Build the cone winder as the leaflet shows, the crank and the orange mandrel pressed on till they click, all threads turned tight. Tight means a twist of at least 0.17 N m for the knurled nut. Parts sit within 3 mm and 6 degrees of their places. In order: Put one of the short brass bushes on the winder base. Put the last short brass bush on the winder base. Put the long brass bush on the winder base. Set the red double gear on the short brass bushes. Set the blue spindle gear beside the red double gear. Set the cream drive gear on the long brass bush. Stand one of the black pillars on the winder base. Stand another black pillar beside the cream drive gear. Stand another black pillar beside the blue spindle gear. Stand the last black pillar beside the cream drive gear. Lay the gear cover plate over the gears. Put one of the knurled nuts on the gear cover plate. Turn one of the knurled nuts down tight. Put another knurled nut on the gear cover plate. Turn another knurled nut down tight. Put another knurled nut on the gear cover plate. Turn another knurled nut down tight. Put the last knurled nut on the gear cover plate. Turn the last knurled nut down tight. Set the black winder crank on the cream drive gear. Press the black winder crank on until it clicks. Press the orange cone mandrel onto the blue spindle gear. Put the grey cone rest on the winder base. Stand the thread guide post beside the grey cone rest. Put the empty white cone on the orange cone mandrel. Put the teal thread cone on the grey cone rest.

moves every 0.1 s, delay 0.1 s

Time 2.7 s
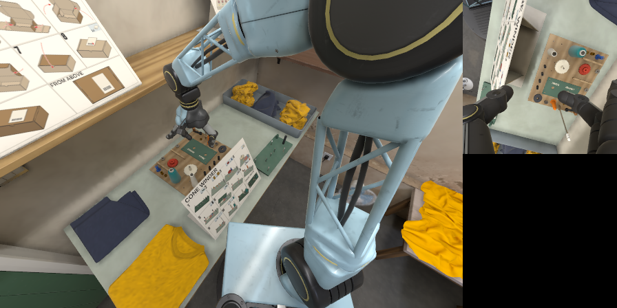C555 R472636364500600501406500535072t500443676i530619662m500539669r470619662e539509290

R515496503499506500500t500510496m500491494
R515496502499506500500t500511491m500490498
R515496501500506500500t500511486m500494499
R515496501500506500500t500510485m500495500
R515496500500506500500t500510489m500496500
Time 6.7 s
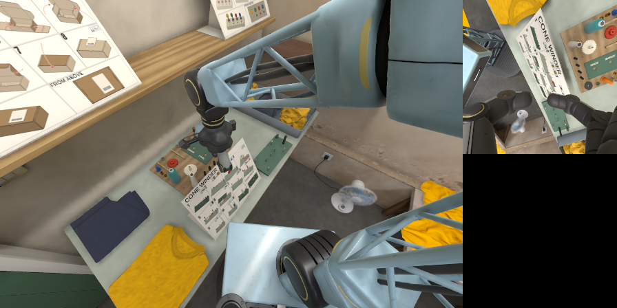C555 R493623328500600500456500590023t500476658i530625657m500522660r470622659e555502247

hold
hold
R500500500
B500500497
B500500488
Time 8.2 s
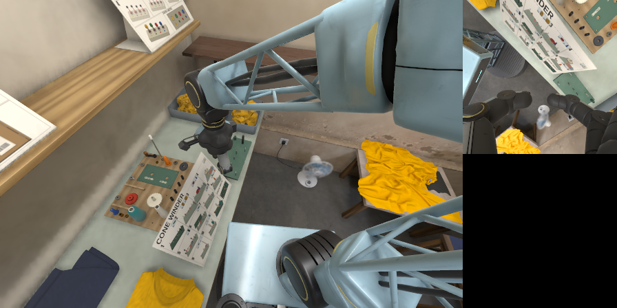C555 R493623328500600500457500590023t500476658i530625657m500522660r470622659e556502246

B500500429
B500500435
B500500442
R500500499 B500500451
B500500461
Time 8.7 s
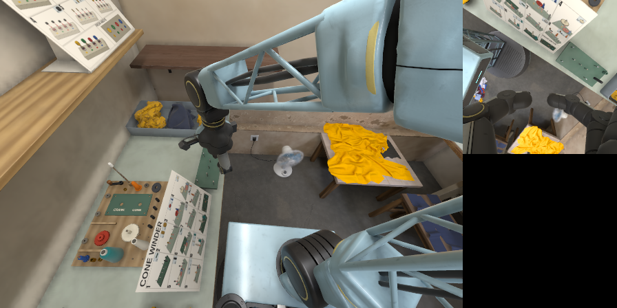C555 R493623328500600500457500590023t500476658i530625657m500522660r470622659e556502246

R499500499 B500500473
R499500500500499500500 B500500485
R499500499 B504500496
B514500500
B529500501
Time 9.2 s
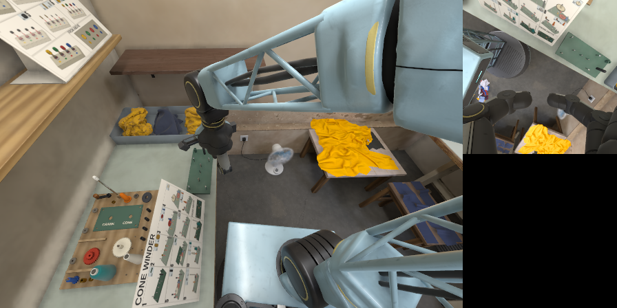C555 R493623328500600500456500590023t500476658i530625657m500522660r470622659e556502246

B543500501
B554500501
B560500501
R500500501 B560500500
B556500500
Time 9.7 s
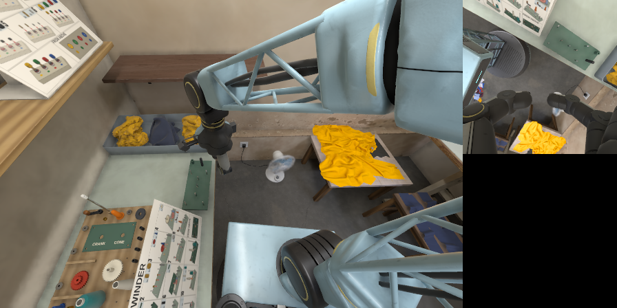C555 R493623328500600500456500590023t500476658i530625657m500522660r470622659e556502242

B548500500
B536500500
B521500500
B508500502
B501500507
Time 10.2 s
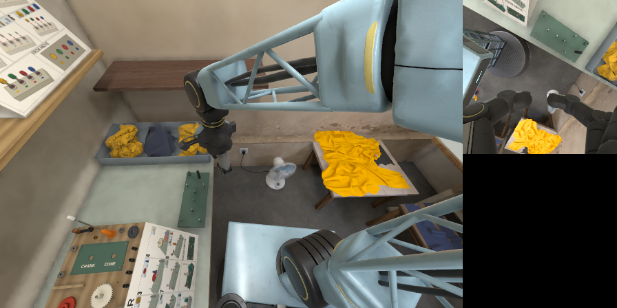C555 R493623328500600500456500590023t500476658i530625657m500522660r470622659e556502245

B499500515
B499500524
B500500533
R499500499 B500500540
B500500547
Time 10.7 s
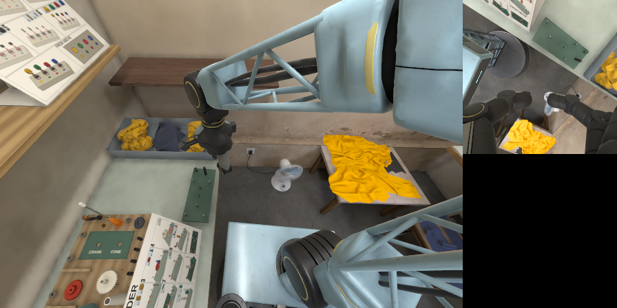C555 R493623328500600500456500590023t500476658i530625657m500522660r470622659e556502246

B499500554
B500500561
B500500566
R500500500 B500500571
B500500575
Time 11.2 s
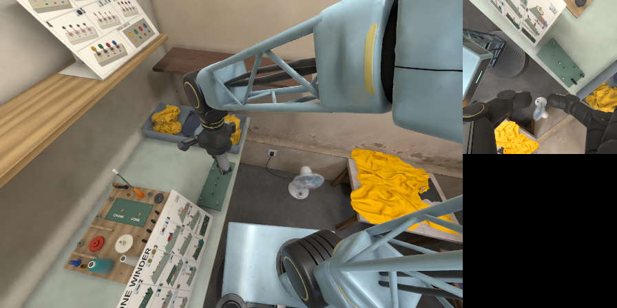C555 R493623328500600500456500590023t500476658i530625657m500522660r470622659e556502246

B500500578
B500500580
B500500581
R500499499 B500500582
B500500582
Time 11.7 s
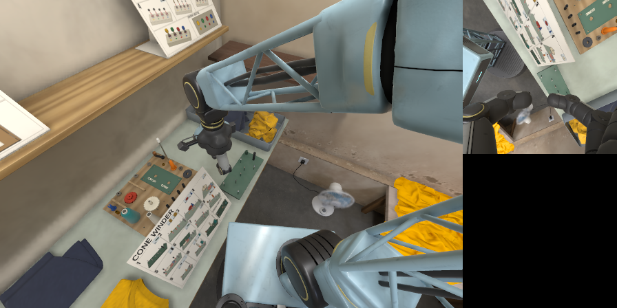C555 R493623328500600500456500590023t500476658i530625657m500522660r470622659e556502246

B500500581
B500500578
B500500575
B500500572
B500500567
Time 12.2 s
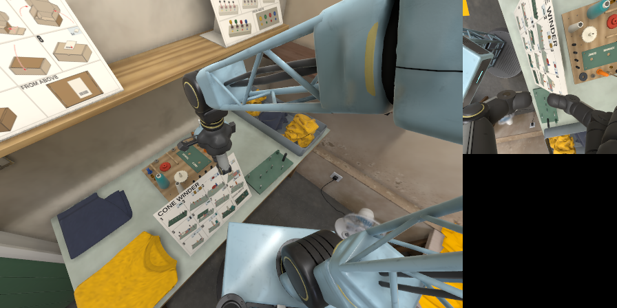C555 R493623327500600500456500590023t500476658i530625657m500522660r470622659e556502246

B500500561
B500500555
R501500501 B500500549
B500500542
B500500534
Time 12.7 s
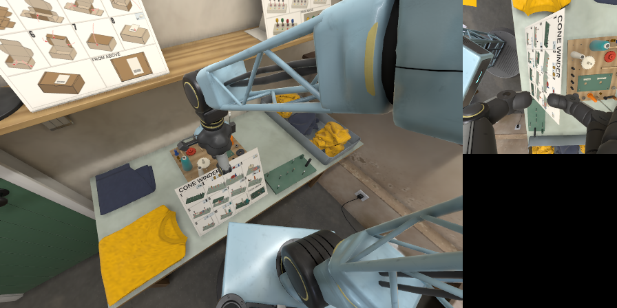C555 R493623328500600500456500590023t500476658i530625657m500522660r470622659e556502246

B500500526
B500500518
R501500500 B500500509
hold
hold
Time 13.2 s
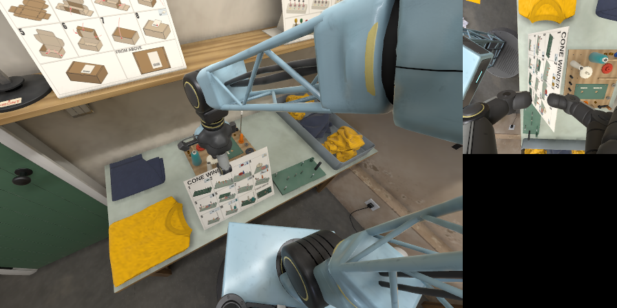C555 R493623328500600500456500590023t500476658i530625657m500522660r470622659e556502246

hold
hold
R500502500
R500508500e500508500
R500516500e500517500
R501524500e500523500
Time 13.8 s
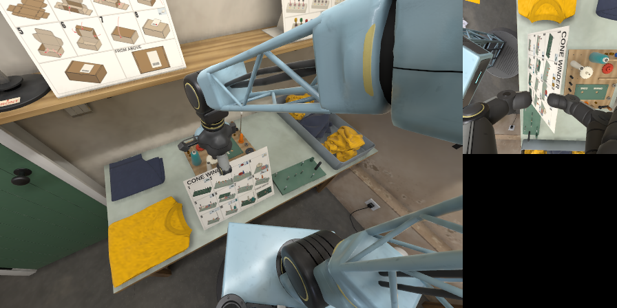C555 R493624328500600500456500590023t500476658i530625657m500522660r470622659e556501246

R500528500e499523502
R500527500e499523502
R500524500e500522501
R500520499e501522499
R500521499e500522499
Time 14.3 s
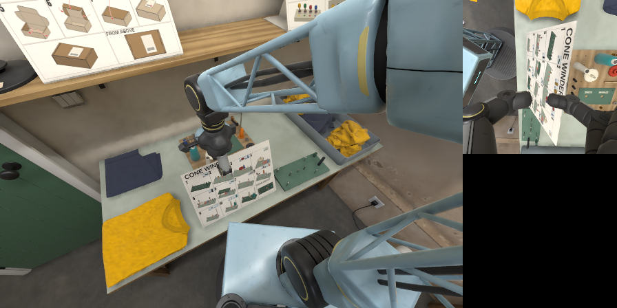C555 R493625328500600500456500590023t500476658i530625657m500522660r470622659e555501247

R500522500e500522499
R500520500e500522499
R500514500e502522496
hold
hold
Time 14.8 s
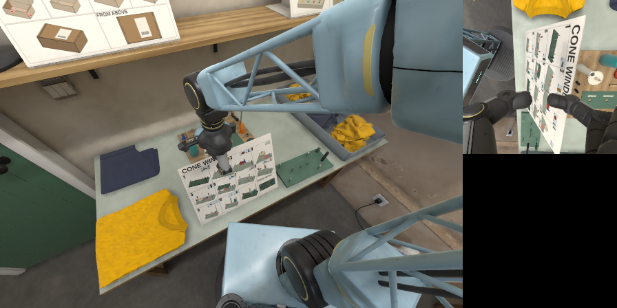C555 R493623327500600500456500590023t500476658i530625657m500522660r470622659e556501246

hold
hold
R500501500
R500500501
R500495505
R499491511
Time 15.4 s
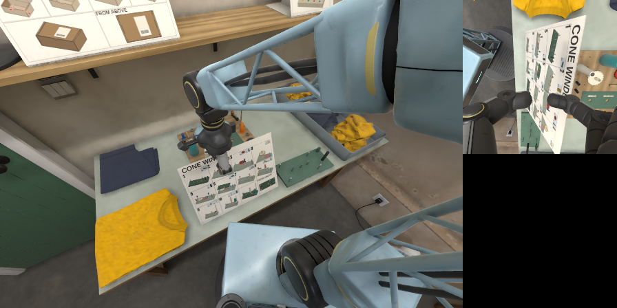C555 R493623328500600500456500590023t500476658i530625657m500522660r470622659e556502246

R496496522501500499500
R494506532501500498500
R492517542502500497500
R492523547503500497500
R492527548503500497500
